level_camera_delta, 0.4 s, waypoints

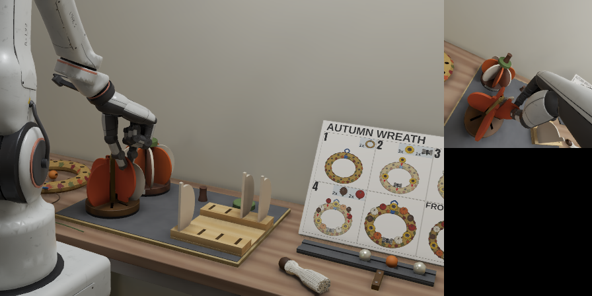R -214 410 1279, 3 100 4, 68 -5 73, 0, tips 22 55 176, 24 77 178, 9 64 89, -14 61 79, -31 59 72. Base. Camera 1365, 1 27 96, 100 -5 0

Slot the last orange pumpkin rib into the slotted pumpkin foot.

R499511501500501500500t503514496i502486495m500500500r500500500l501500500 B500500500
